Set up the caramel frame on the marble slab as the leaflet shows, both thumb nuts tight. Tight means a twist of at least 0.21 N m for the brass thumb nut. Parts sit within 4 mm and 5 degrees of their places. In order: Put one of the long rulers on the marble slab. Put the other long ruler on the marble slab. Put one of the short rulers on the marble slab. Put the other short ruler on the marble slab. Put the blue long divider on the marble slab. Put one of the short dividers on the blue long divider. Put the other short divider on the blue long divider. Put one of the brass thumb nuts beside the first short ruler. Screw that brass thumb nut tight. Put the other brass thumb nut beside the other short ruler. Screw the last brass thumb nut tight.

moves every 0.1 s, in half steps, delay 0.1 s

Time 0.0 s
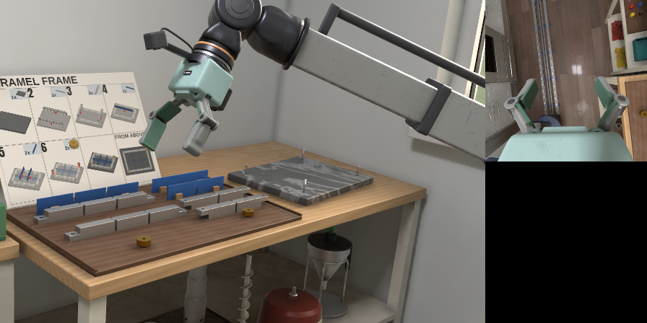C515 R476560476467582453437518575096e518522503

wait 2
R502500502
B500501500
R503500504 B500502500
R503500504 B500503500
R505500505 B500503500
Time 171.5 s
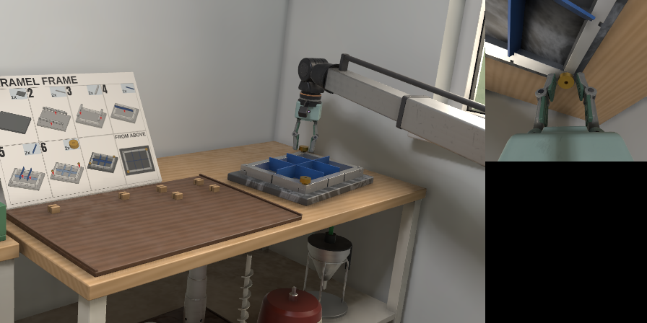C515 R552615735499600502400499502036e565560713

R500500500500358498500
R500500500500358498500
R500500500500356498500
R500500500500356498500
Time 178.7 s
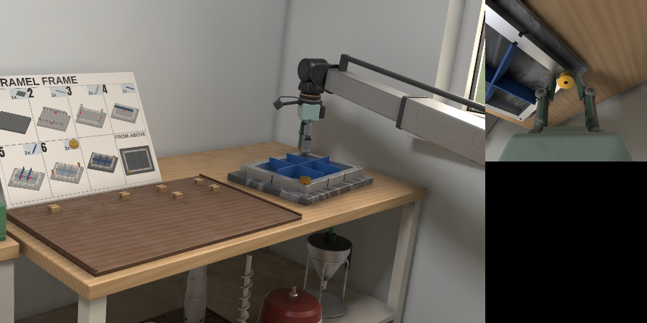C515 R552615735500600502479498598036e565560713

R500500500500356498500
R500500500500356498500
R500500500500356498500
R500500500500356498500
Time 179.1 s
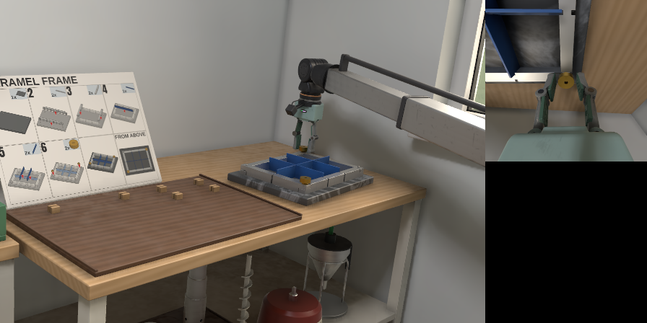C515 R552615735499600502409499542036e565560713

R500500500500356498500
R500500500500356498500
R500500500500358496500
R500500500500358496500
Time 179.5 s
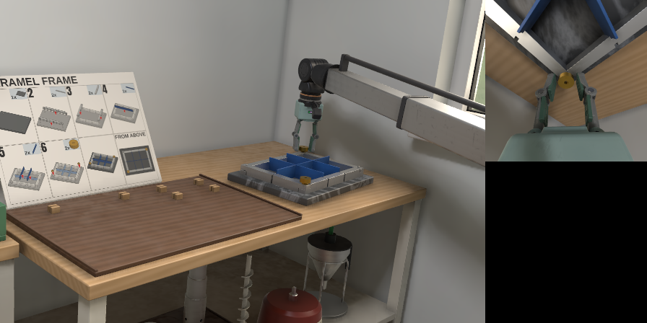C515 R552615735499600501404500471036e565560713

R500500500500356498500
R500500500500356498500
R500500500500356498500
R500500500500356498500
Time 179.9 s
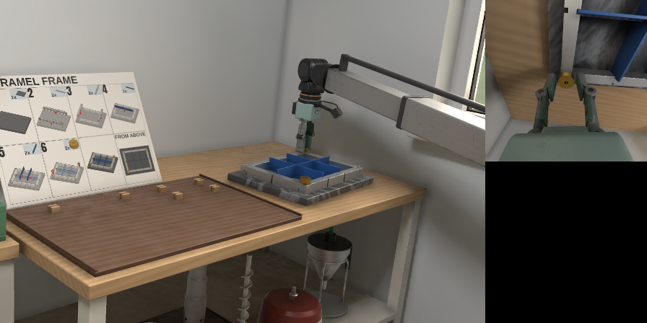C515 R552615735500600501465501406036e565560713

R500500500500356498500
R500500500500356498500
R500500500500356498500
R500500500500358498500
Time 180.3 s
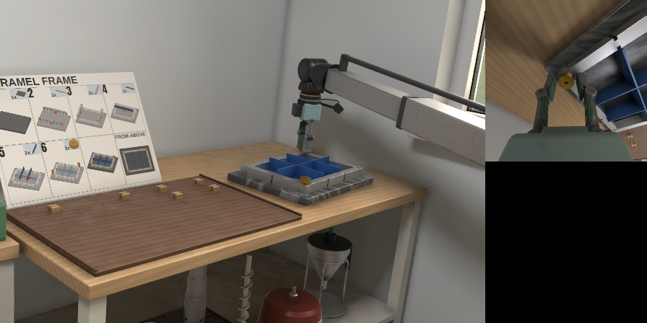C515 R552615735500600501536501407036e565560713

R500500500500358498500
R500500500500356498500
R500500500502356498500
R500500500502356498500
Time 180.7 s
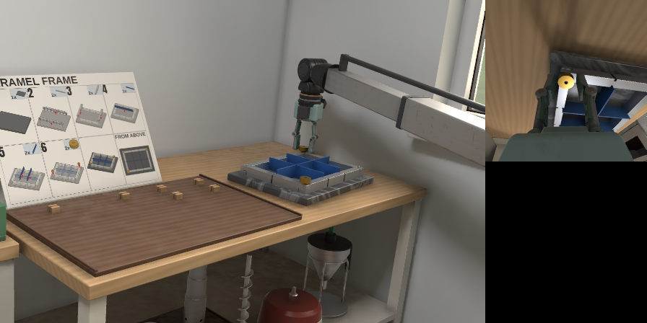C515 R552615735500600501593500462036e565560713

R500500500500382498500
R500500500500424498500
hold
hold
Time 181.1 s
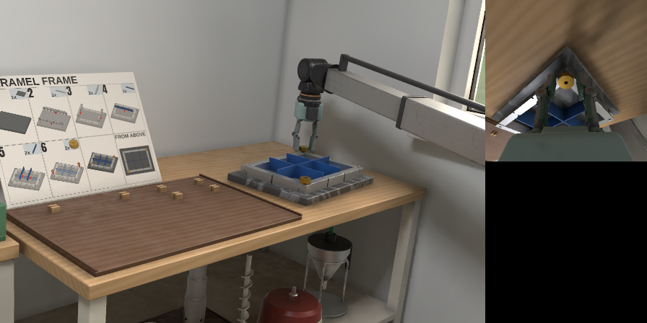C515 R552615735500600502597500523036e565560713

R500500500500498500463
hold
hold
hold
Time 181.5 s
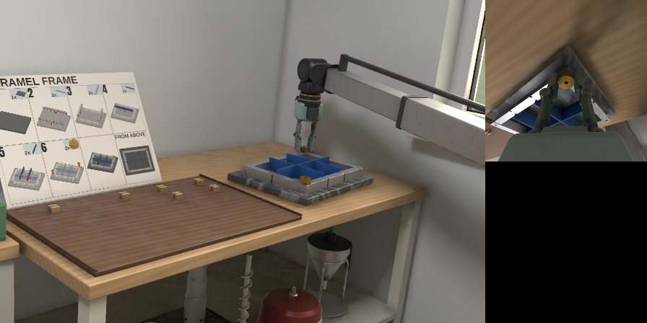C515 R552615735500600502597499525026e565560713

hold
hold
hold
hold
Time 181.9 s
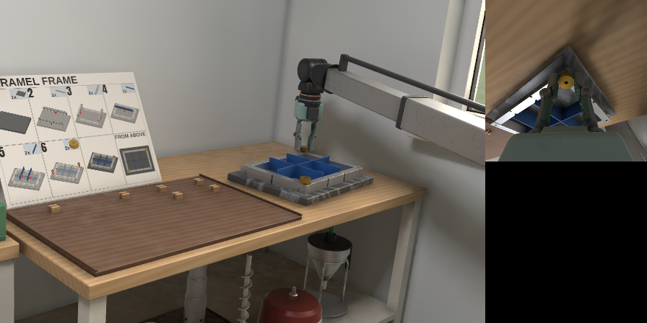C515 R552615735500600502597499525026e565560713

R500500500500546502500
R500500500500592502500
R500500500500628502500
R500500500500640504500
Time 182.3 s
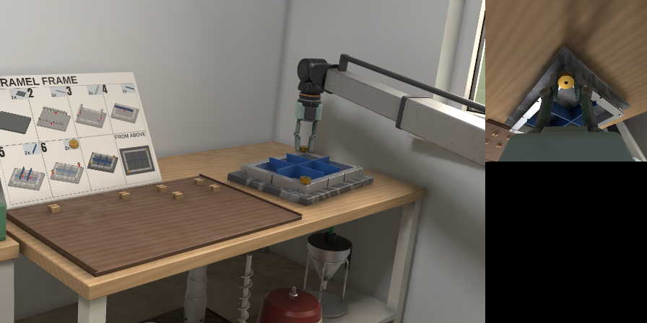C515 R552615735501600502599500486026e564560713

R500500500500642504500
R500500500500644504500
R500500500500644504500
R500500500502644502500
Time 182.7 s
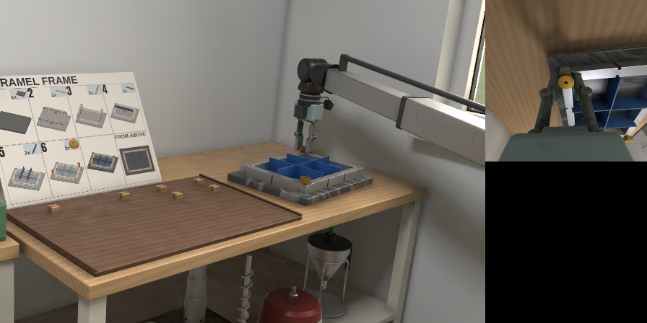C515 R552615735500600501566501425026e565560713

R500500500502644502500
R500500500502644502500
R500500500502644502500
R500500500502644502500
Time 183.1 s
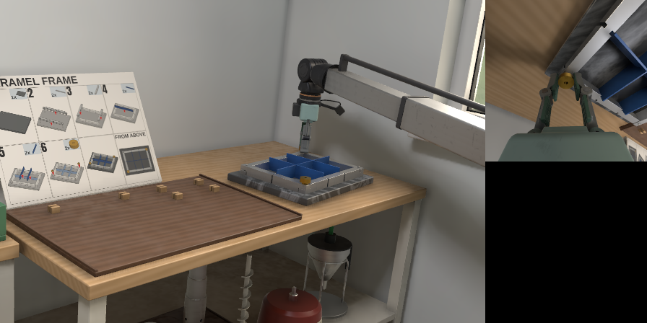C515 R552615735500600501489501401026e565560713

R500500500502644502500
R500500500500644504500
R500502500500644504500
R500502500500644504500
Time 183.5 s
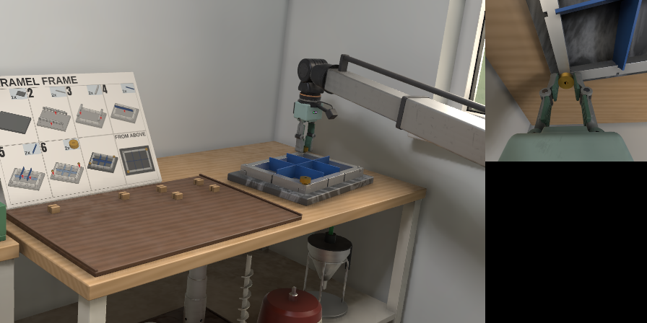C515 R552615735500600502414501449026e565560713

R500502502500644504500
R500500502500644504500
R500500502500644504500
R500500502500644504500
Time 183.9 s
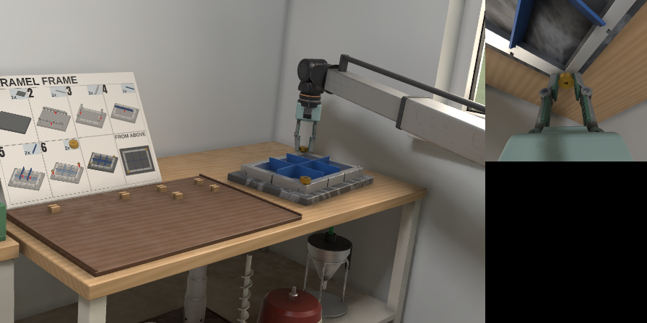C515 R552615735500600502404500528026e565560713

R500500502502644504500
R500500500502644504500
R500500500502644504500
R500500500502644504500
